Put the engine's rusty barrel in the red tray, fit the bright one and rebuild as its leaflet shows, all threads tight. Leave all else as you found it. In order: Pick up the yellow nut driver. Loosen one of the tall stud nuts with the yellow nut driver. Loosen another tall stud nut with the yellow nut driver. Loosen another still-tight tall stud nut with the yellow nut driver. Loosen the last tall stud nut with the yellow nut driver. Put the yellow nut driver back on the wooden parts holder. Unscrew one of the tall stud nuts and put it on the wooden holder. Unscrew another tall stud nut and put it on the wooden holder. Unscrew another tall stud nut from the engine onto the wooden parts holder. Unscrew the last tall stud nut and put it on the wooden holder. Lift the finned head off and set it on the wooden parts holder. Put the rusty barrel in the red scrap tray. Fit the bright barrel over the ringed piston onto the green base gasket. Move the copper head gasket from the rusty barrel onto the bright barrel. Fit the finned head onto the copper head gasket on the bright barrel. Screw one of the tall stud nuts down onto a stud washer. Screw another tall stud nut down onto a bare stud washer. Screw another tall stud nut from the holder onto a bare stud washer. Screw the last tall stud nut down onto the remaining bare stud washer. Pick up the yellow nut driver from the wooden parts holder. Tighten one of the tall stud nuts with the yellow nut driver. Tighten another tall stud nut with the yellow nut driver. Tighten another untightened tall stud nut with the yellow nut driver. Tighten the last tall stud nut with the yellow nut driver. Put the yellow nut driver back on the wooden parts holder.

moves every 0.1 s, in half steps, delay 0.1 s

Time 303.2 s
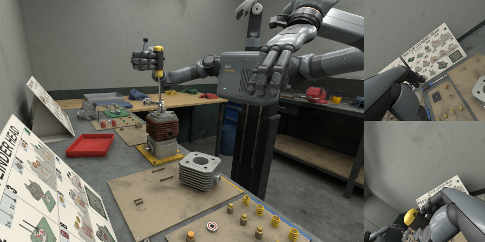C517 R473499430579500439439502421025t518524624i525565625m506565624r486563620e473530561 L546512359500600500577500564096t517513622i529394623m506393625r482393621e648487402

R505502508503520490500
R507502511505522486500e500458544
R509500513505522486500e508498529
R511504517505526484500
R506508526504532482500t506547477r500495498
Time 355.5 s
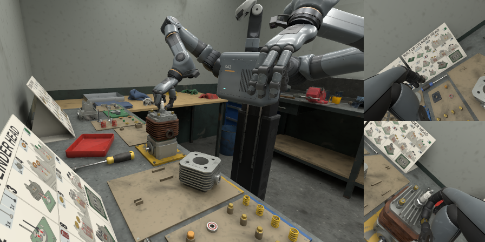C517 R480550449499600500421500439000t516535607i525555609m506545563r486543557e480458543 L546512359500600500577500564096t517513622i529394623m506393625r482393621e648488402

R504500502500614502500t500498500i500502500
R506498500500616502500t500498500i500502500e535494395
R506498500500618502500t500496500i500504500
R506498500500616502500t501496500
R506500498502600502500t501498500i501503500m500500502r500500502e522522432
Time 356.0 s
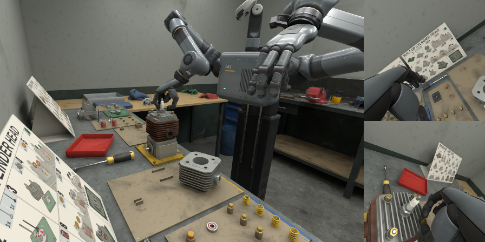C517 R481550450500600500410500544005t516531607i525559609m506545563r487542557e488458515 L546512359500600500577500564096t517513622i529394623m506393625r482393621e648488402

R506500496502586500500t501500501i500502500m500499506r500499505
R504500498500574500500m500498507r500499505e536500453
R502500500500544500500i500501500m500499507r500499506e541484466
R502496498500516500500m500500505r500499505
R500498500m500501504
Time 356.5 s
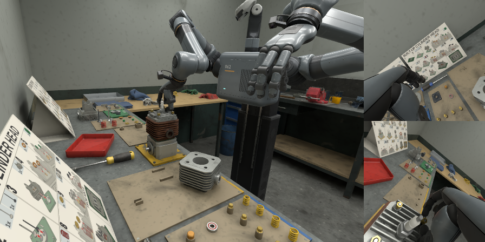C517 R482550449500600500454500589006t517530608i525562609m506543572r487540564e495458504 L546512359500600500577500564096t517513622i529394623m506393625r482393621e648488402

Rr500500502
Rt501503500i500497500
Rt500505500i499495500
R502500502
Rt500503500i500495500
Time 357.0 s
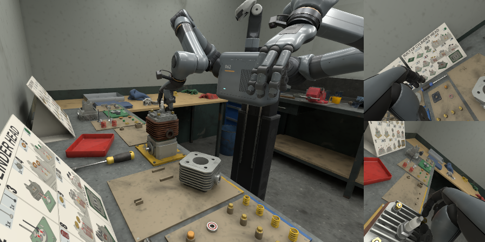C517 R482550449500600501455500589002t517533608i525559609m506544574r487540566e495458504 L546512359500600500577500564096t517513622i529394623m506393625r482393621e648488402

R500500500500498500500t500499500i500500499
R500500500t501501499i500497498
Rt501505497i499494496m500500497r500500497
Rt501508496i499491496
R500498500500498500500m500500497r500500497
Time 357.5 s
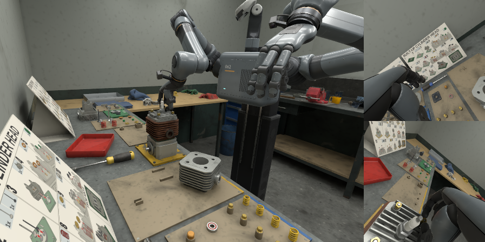C517 R482550449500600501454500589000t517535607i525557608m506544573r487540565e495458504 L546512359500600500577500564096t517513622i529394623m506393625r482393621e648488402

R500498500500496500500t501508497i499491496m500500497r500500497
R500500500500488500500t502508497m500500497r500500497
R498500500500448500500t502507497i499492496m500500497r500500497
R496500502500406500500t502504499i499495498m500500497r500500497e494466547
R494500504500386500500t503504498i500494497m500500497
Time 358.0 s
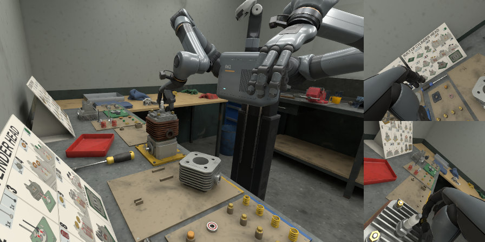C517 R482550449500600501431500573000t516536607i525556609m506544568r487540560e495454510 L546512359500600500577500564096t517513622i529394623m506393625r482393621e648488402

R494500502500384498500t503505498m500500497r500501498e480470578
R492502501500384498500t503507497i500493496m500500497
R492502499500382498500t502508497i499492496m500501498r500501499
R496502498500382498500i499492495r500501499e449522613
R498504498500390498500r500501499e437554616
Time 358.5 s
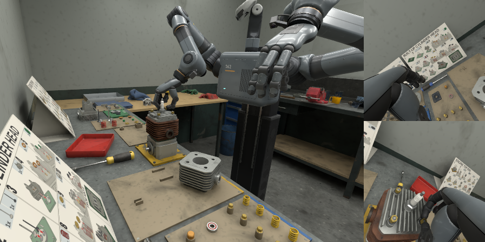C517 R480549449500600501404500471000t516535607i525556609m506545564r487541558e486452535 L546512359500600500577500564096t517513622i529394623m506393625r482393621e648488402

R498504498500432498500r500501499
R498502500
R500502500500498500500
hold
hold
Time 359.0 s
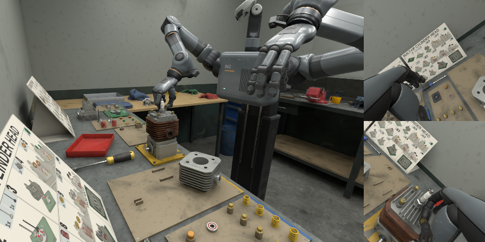C517 R480549449499600500425500434000t516536607i525556609m506545564r486543556e480458544 L546512359500600500577500564096t517513622i529394623m506393625r482393621e648488402

R498500502500500500500
hold
hold
hold
R500502500500506500500t503506497i500493496
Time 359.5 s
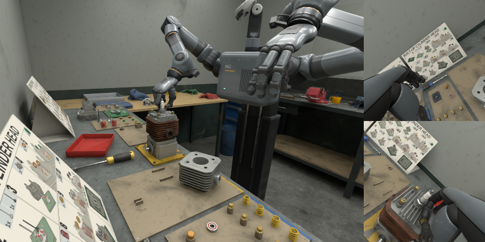C517 R480549449499600500425499434000t516536607i525556609m506545564r486543556e480458544 L546512359500600500577500564096t517513622i529394623m506393625r482393621e648488402

R500502500500518498500t501503499i500497498
R500502502498556498500t500499500i500501500
R502502502500596500500t500499500e525480412
R504500502500614502500t500498500i500502500
R506498500500618504500t500498500i500502500e537494393
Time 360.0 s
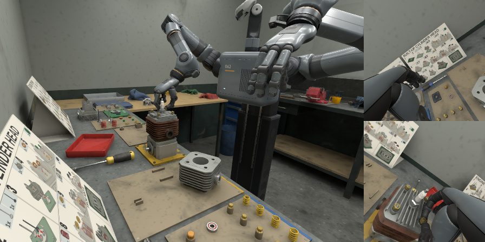C517 R480550450501600500405501469000t516534607i525557609m506545564r486543556e483456535 L546512360500600500577500564096t517513622i529394623m506393625r482393621e648488402

R508498497500618504500t500496500i500504500
R508496497502616502500e531518411
R508498497502614500500i500503500m500500501r500500501e524526426
R506500498500606500500t501500500i500502500m500499505r500499505e535514433
R504500498500572500500m500498507e538496453
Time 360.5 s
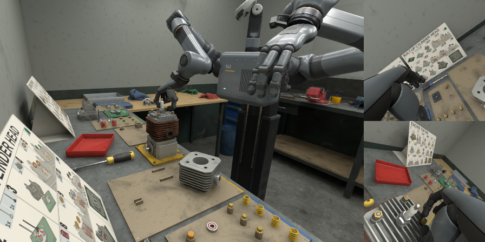C517 R482550449500600500436500577007t516530607i525562609m506545564r486542557e492459507 L546512359500600500577500564096t517513622i529394623m506393625r482393621e648488402

Rm500499507r500499505
R502496500500506500500m500500506r500499505
Rr500499505
Rt501501501i500498500m500500503
Rt501504501i500495500m500500501
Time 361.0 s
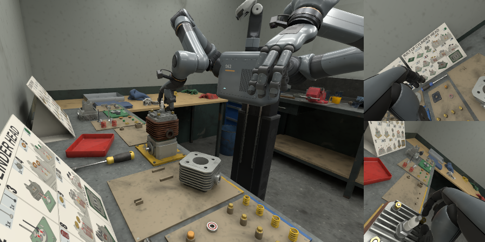C517 R482550449500600500455500589006t517531607i525562609m506544574r487540566e495458505 L546512360500600500577500564096t517513622i529394623m506393625r482393621e648487402

hold
Rt500504500i499495500
Rt500503500i500500499
R500500502500498500500t500499499i500499499
Rt501502498i500496498m500500499r500500499
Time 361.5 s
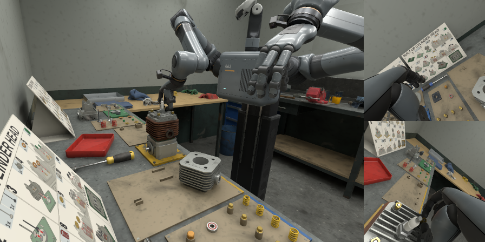C517 R482550449500600500454500589000t517534608i525559609m506544575r487540566e495458505 L546512359500600500577500564096t517513622i529394623m506393625r482393621e648487402

R500500500t501505497i499493497m500500497r500500497
R500500500500498500500t501503498i500496498
Ri500496499m500500497r500500497
R500498500500494500500m500500497r500500497
R498498500500458500500m500500497
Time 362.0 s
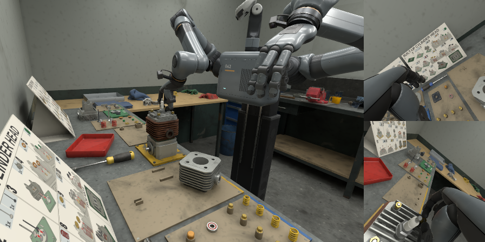C517 R482550449500600500453500588000t517534607i525557609m506544572r487540563e495458505 L546512359500600500577500564096t517513622i529394623m506393625r482393621e648487402

R496500502500412500500i500496498m500500497r500500497
R494500502500388500500t501503499m500500497e491464561
R494500502500382500500t501504499i500495497m500500497r500501497
R494500502500382500500t500505498m500500497
R492500501500384498500t500506498i499494497m500500497r500501498e468490599
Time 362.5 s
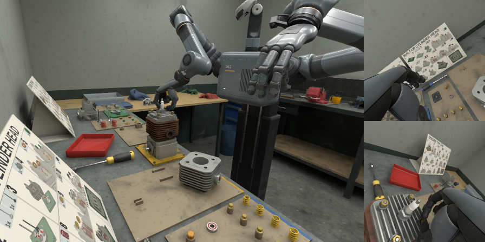C517 R481550449500600500405500530000t518534607i525556609m506544567r487541559e493451517 L546512359500600500577500564096t517513622i529394623m506393625r482393621e648488402

R494502499500382498500t500507497i499493496m500501498r500501499e455514610
R496502498500384498500t501508497r500501499e436552620
R496502500500422498500m500501499r500501499e447556589
R496502502498470500500
hold
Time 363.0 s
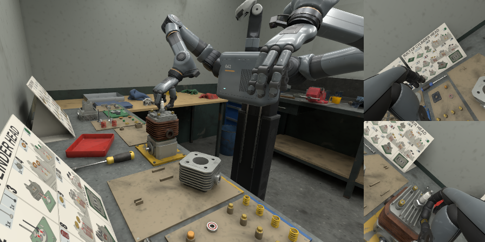C517 R480549449499600500424500435000t517535607i525556609m506545563r486543557e480458544 L545512360500600500577500564096t517513622i529394623m506393625r482393621e648488402

hold
R498502502500506498500t501506498
R498502502500516498500t501503499i500497498
R498502504500554500500t500499500i500501500
R500500504500596500500e525480412
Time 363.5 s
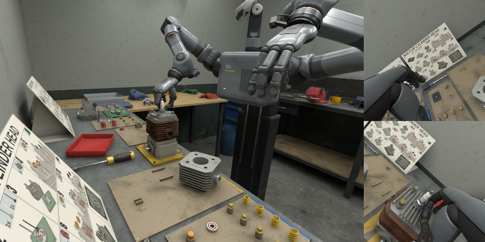C517 R480549449500600499418500443000t517535607i525556609m506545563r486543556e481458540 L546512359500600500577500564096t517513622i529394623m506393625r482393621e648488402

R504500502500614502500t500498500i500502500
R506498500502618502500t500498500i500502500e535494391
R506498500502618502500t500496500i500503500
R506500500500616502500e529518413
R506500498500602502500t500498500i500503500m500499503r500499502
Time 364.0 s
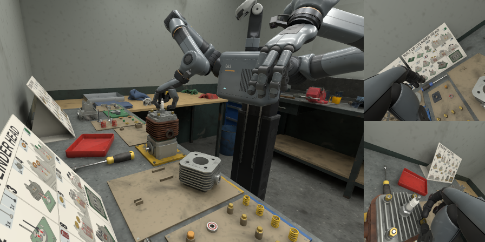C517 R481550450500600500410500544005t517531607i525560609m506545563r486543556e488457514 L546512359500600500577500564096t517513622i529394623m506393625r482393621e648487402

R506498498500588500500t501500500m500500506r500498506
R506500498502576500500m500500506r500497507e540496450
R502500498502544500500t500500501m500500506r500499506e545482462
R502496498500514500500m500500505r500500504
Rm500499505r500500503
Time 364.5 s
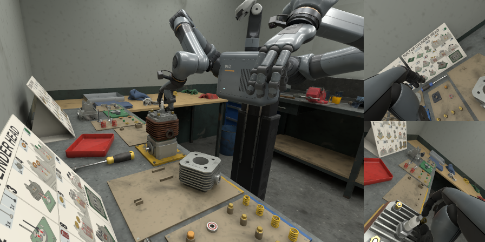C517 R482550449500600501454499589007t517530607i525562609m506544571r487540564e495458504 L546512359500600500577500564096t517513622i529394623m506393625r482393621e648487402

hold
Rt500504500i499497500
Rt500505500i499495500
R500500498
Rt500503500i499495500
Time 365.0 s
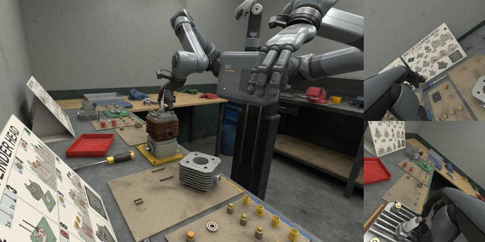C517 R482550449500600501454500589001t517533608i525559609m506543575r487540566e495458504 L546512359500600500577500564096t517513622i529394623m506393625r482393621e648487402

Rt500503500i500500499
R500500500t501499499i500499499
R500500500500498500500t501502497i500496497m500500498r500500499
Rt501505497i499493497m500500497r500500497
R500500500500498500500t501502499i500496498m500500497
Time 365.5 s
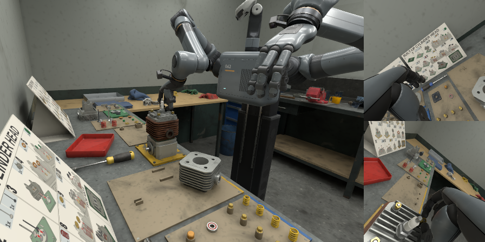C517 R482550449500600501454499589000t517534607i525557608m506544574r487540566e495458504 L546512359500600500577500564096t517513622i529394623m506393625r482393621e648487402

R500500498500496500500t501502500i500496499m500500497r500500497
R500500498500484500500m500500497r500500497
R498500500500444500500m500500497r500500497
R494500502500404500500t501503499i500495498m500500497r500500497e494466549
R494500504500386498500t501504498i500495497m500500497r500500497
